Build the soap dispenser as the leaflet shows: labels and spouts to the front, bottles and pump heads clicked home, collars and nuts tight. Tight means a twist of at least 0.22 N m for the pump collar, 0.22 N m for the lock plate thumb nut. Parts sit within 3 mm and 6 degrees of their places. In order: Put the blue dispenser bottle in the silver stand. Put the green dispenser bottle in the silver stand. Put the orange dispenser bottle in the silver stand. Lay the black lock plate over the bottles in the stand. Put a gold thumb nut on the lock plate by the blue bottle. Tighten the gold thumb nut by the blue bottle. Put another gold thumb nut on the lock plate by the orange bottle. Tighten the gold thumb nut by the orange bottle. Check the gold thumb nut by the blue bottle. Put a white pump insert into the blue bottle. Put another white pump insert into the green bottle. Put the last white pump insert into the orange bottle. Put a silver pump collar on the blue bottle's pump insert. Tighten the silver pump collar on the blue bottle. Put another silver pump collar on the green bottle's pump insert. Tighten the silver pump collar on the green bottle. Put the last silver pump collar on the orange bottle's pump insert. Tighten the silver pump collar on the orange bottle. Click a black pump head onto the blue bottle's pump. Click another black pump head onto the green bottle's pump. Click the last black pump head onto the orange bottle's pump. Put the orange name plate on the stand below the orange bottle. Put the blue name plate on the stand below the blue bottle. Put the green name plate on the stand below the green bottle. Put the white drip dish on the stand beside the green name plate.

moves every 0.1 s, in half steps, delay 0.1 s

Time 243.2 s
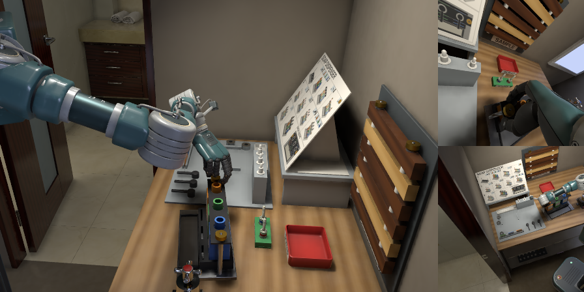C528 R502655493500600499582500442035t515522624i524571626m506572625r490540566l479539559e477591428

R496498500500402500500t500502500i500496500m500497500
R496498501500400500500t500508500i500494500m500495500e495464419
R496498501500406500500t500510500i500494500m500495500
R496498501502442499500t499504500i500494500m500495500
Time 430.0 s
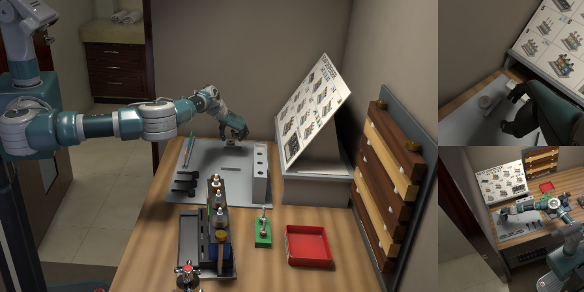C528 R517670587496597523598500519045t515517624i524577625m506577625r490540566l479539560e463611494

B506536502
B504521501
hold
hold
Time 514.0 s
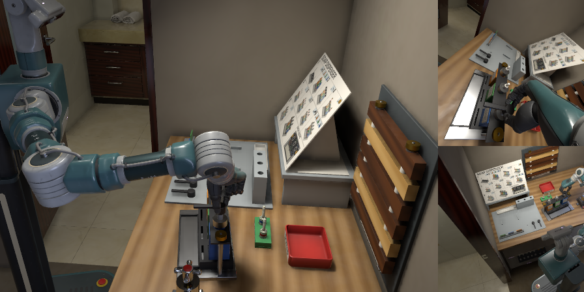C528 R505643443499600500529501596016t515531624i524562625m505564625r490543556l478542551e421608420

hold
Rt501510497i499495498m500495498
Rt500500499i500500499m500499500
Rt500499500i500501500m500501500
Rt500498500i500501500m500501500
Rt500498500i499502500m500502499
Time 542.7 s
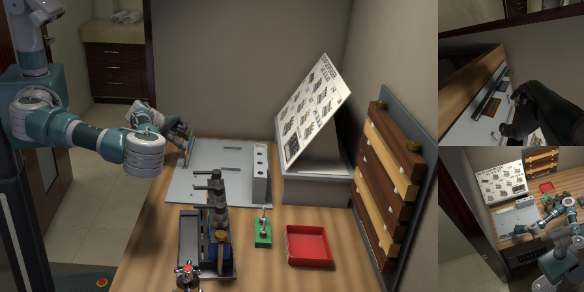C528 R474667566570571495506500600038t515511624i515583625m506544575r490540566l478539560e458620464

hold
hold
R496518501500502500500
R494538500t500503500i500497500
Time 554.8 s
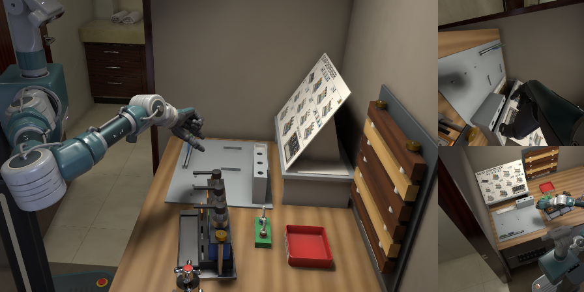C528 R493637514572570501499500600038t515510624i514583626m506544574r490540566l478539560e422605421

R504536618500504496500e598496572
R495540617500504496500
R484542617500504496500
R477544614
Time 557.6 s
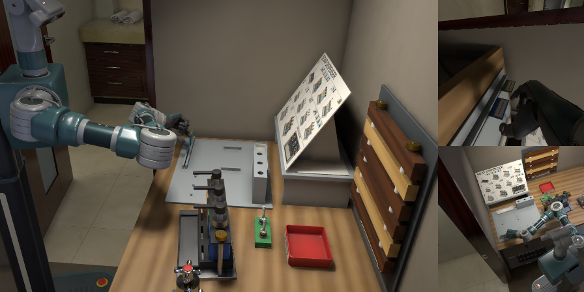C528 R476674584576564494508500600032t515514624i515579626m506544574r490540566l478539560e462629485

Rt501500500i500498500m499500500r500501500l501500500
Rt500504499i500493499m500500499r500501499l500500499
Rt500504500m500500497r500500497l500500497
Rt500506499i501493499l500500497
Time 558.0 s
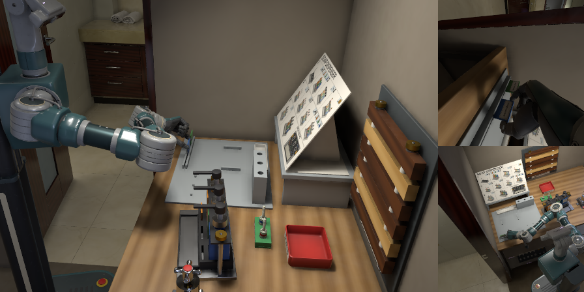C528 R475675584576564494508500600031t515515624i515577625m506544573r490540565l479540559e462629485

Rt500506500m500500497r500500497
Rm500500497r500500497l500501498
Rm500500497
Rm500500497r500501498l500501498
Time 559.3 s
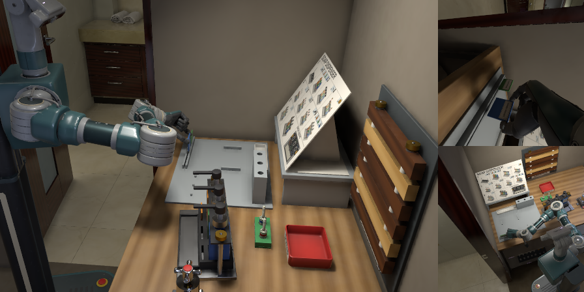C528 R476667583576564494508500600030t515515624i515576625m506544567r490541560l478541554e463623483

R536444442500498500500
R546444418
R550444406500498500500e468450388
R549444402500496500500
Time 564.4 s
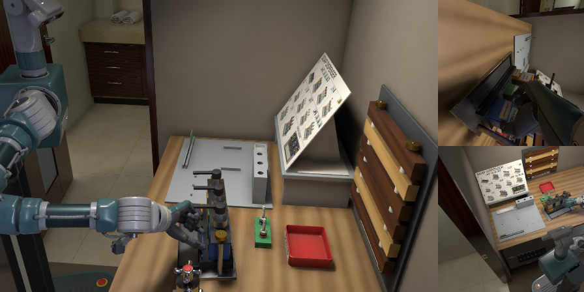C528 R494668444577564499493509599030t515515624i515576625m506544567r490541560l478541554e381621409

R498498505
R497500508
R498500505502500499500
R498500501504500500500
R499502496509500501500
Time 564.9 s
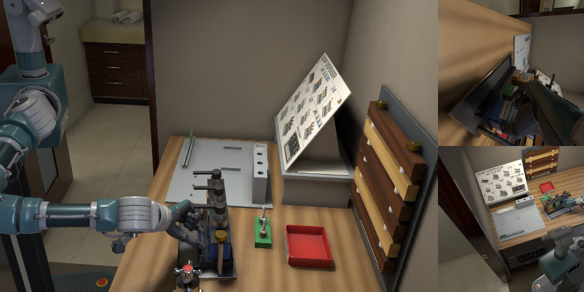C528 R494669444577564500493508599030t515515624i515576625m506544567r490541560l478541554e381621409

R499504496513500499500
R499504496511500500500
R498504494506500500500
R497502499
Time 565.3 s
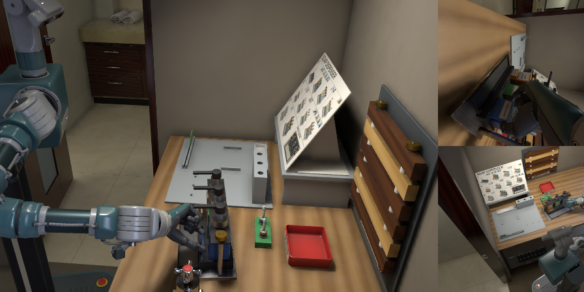C528 R494670443576564504494501600030t515515624i515576625m506544567r490541560l478541554e381622409

R496500501502500499500
hold
hold
hold
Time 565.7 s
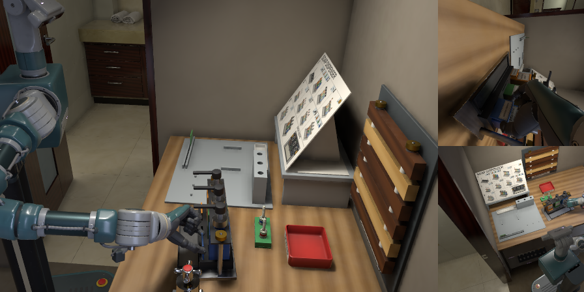C528 R494670443577564506493499600030t515515624i515576625m506544567r490541560l478541554e381622409

hold
R498516501
R498530501
R499522503
hold
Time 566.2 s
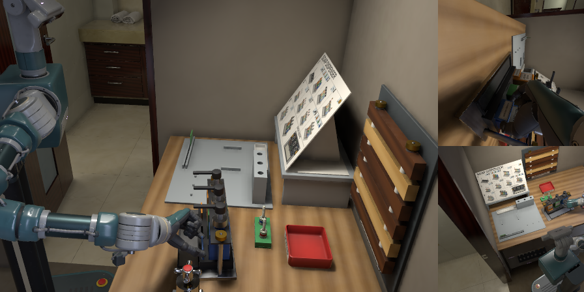C528 R494674443577564506493499600030t515515624i515576625m506544567r490541560l478541554e382622409

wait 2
Rt501503500i500497500
Rt499500500i500499500
Rt500499500i500501500
Rt500498500i500502500
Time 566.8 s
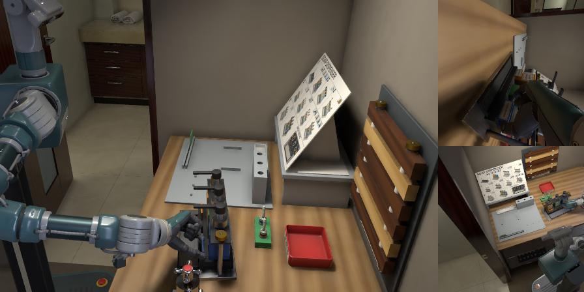C528 R494674443577564506493499600031t515514625i515577625m506544567r490541560l478541554e382622409

Rt500498500i500502500
Rt500497500i500503500
Ri500503500m500500501r500500501l500500501
Ri500503500m500500504r500499503l500500502
Rm500500506r500498503
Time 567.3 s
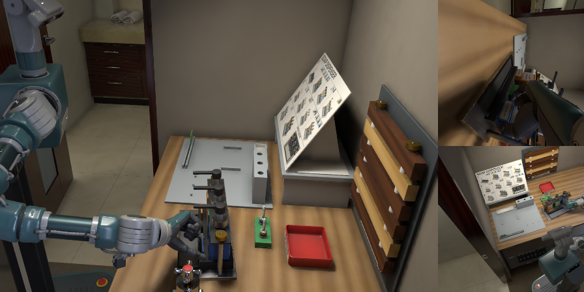C528 R494675443577564506493499600036t515511625i515581625m506544568r490541561l478541555e382622409

Rm500500505r500499503l500500502
Rm500500504r500500502
Rt500501500r500500502l500500502
Rr500500502
hold
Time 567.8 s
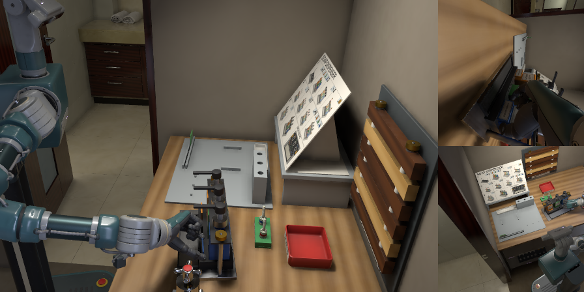C528 R494675443577564506493499600037t515511625i515582625m506543574r490540564l478541557e382622409

R494488502t500499500i500501500r500501501l501498502
R490472502
R481462501i500501500l501499501
R477460500
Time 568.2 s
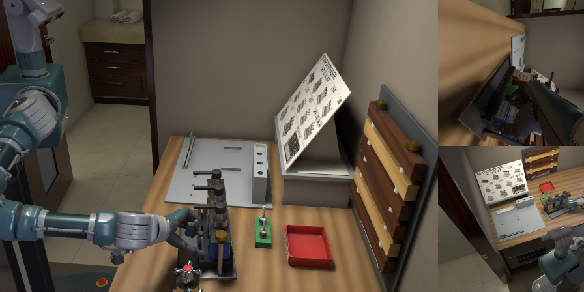C528 R492670443577564506493499600038t515511625i515583625m506543574r490540566l479539560e379622409

R472462500
R470464501498500501500
R470464501
R470462501
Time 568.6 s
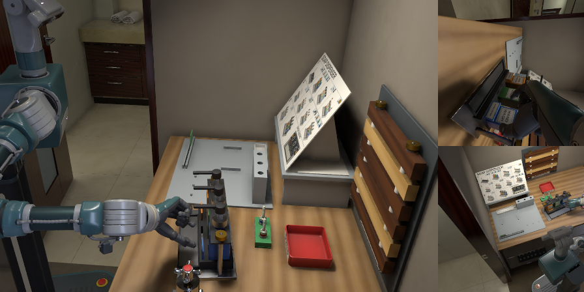C528 R487663443576564505493500600038t514511624i515583625m506543574r490540566l479539559e374623410

R474458504e478512504
R481452505500502500500
R492434512
R503410520
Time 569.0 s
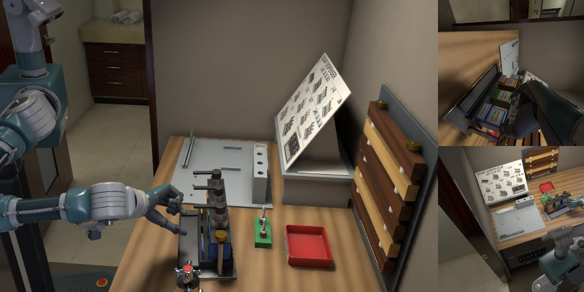C528 R482653443576564504495500600038t515511624i515583625m506543574r490540566l479539559e368625410

R514406531
R519424538
R528448556
R539468581500502500500
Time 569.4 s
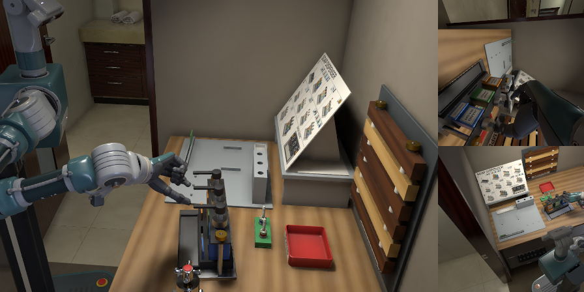C528 R487635451576565504495500600038t515510624i515583625m506543574r490540566l479539559e376620409

R548480604
R548484615500502500500
R543486619500504500500
R537488621
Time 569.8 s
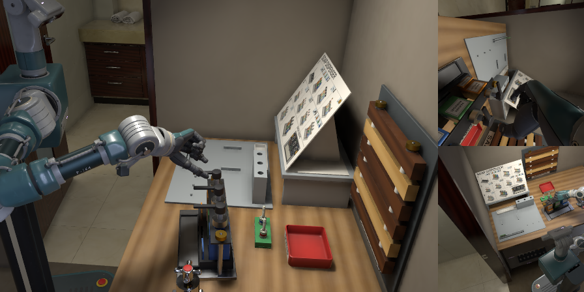C528 R496632472576565503496500600038t515510624i515583625m506543574r490540566l479539559e389615409

R532490623501502497500
R526494625501502497500
R520504625500504500500e589468537
R513516625e587468542
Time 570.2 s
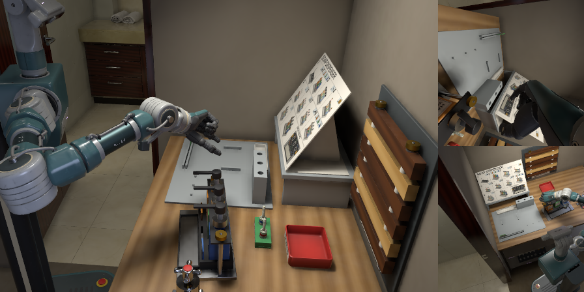C528 R503631498576565501498500600038t515510624i515583625m506543574r490540566l479539559e409609415

R506526624e586472551
R499534622502502499500
R493534622502504499500
R488534622
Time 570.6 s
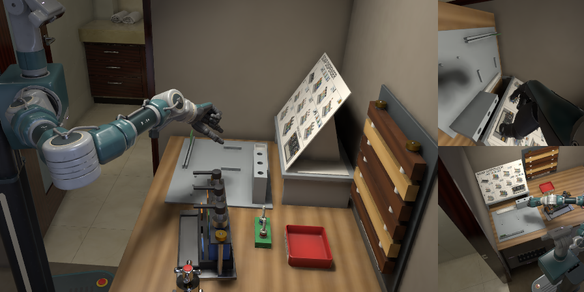C528 R505638528576565499501500600038t515510624i515583625m506543574r490540566l479539559e434602430

R483536620499502498500
R476538618499504498500
R470538618e569518592
R467538615502502499500e560522597
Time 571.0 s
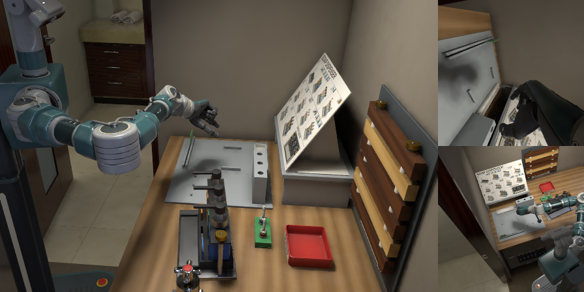C528 R501645550576565498503501600038t515510624i515583625m506543574r490540566l479539559e447605444

R460540614500502500500e553526606
R454542611500502500500
R452540610500502500500
R447540608500502500500
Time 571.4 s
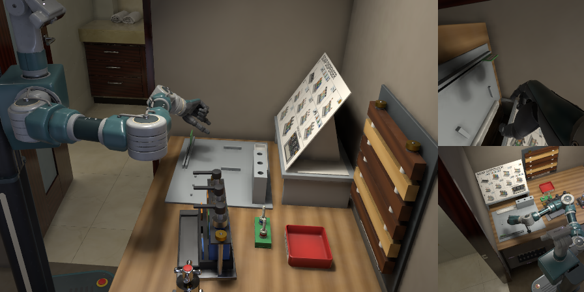C528 R493654575576565497504500600038t515510624i515583625m506543574r490540566l479539559e460610467

R443542605500502500500e517534613
R442542601e506536613
R446538584501502497500e499530599
R459530561e496524568
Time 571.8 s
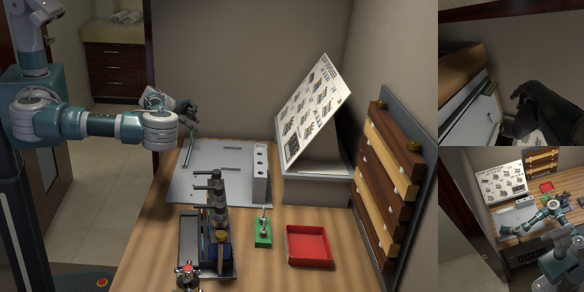C528 R481663597576565495506500600038t515510624i515583625m506543574r490540566l479539559e464618492

R475518535
R489508515500500500500
hold
hold
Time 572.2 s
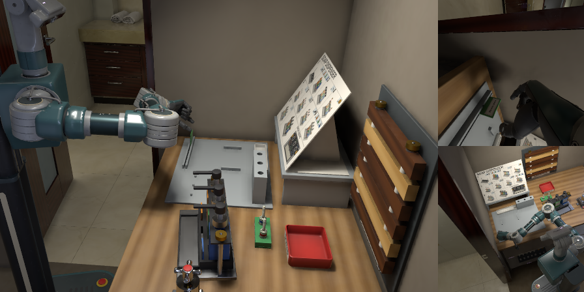C528 R477666603576564495507500600038t515510624i515583625m506543574r490540566l479539559e463622503

hold
hold
R497500499
hold
hold
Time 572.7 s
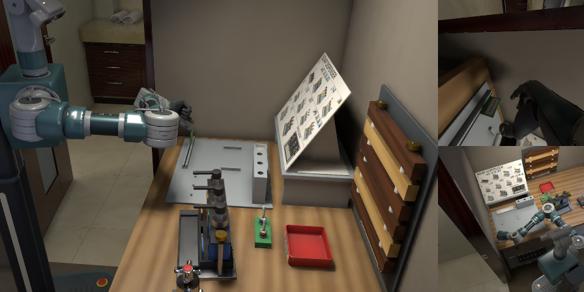C528 R477666603576564495507500600038t515510624i515583625m506543574r490540566l479539559e463622503

hold
R497516499
R497530499498500501500
R498532501
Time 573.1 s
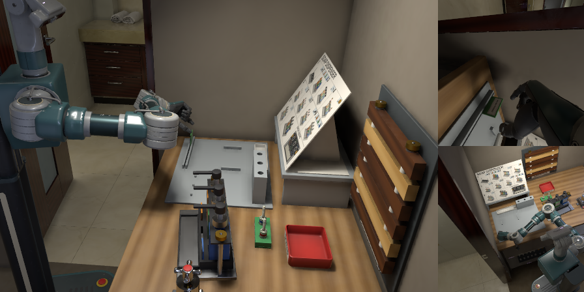C528 R477669603576564495507500600038t515510624i515583625m506543574r490540566l479539559e463622503

R498526501t500502500i500497500
R498524501t500508500i500495500
R498520501t500510500i500495500
R498512501t501504500i500495500
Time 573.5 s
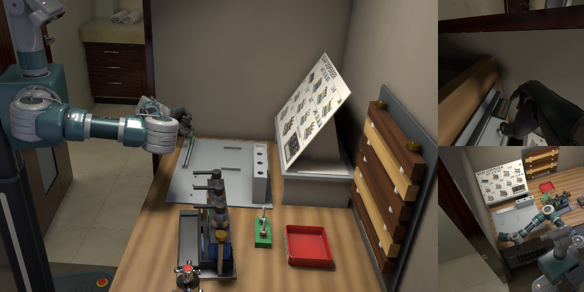C528 R477675603576565495507500600030t514516625i515579625m506543574r490540566l479539559e462627503

Rt501499500i500499500
Rt501503500i501494500m500500499r500500499l500500499
Rt501505499m500500497r500500497l500500497
Rt500507499i500494499
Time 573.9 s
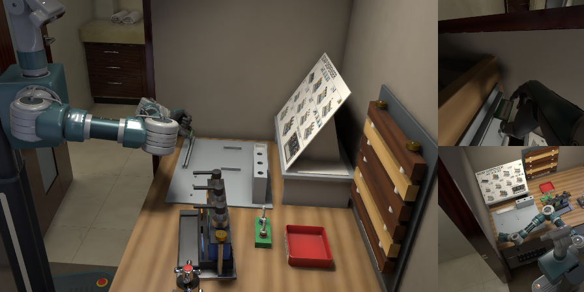C528 R477675603576565495507500600030t515516625i515577626m506544573r490540565l479539558e462627503

Rt500507499i500494499m500500497r500500497
Rm500500497r500500497l500500498
Rm500500497l500501498
Rm500500497r500501498
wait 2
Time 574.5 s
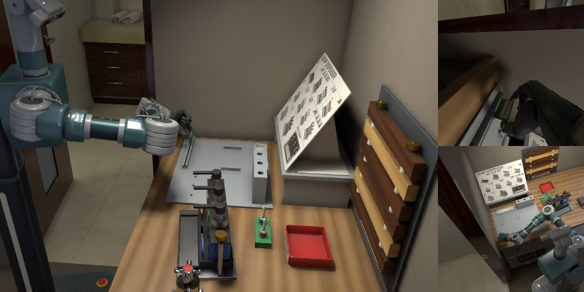C528 R477676603576565495507500600029t515516624i515577625m506544567r490541560l478540555e462627503

R496492501
R496484501
R498480501
R500480500m500501499r500501499l500500499
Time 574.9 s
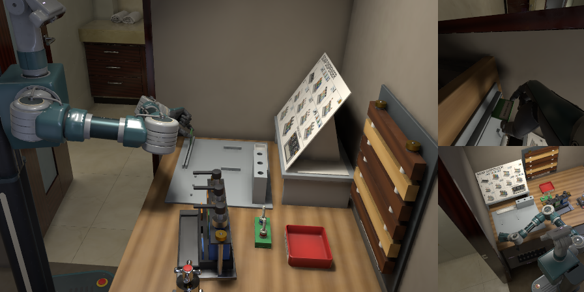C528 R477673603576565495507500600029t515516624i515577625m506544567r490541560l478540555e463626503

R501468497
R507456489e506468483
R521450466e508458459
R533452440
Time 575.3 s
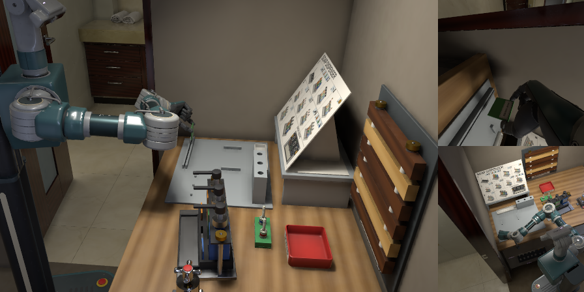C528 R478666601576565495507500600030t515516624i515577625m506545566r490542559l478540554e463622501

R544452419500498500500
R549452404
R549450398500498500500
R545452398500496500500
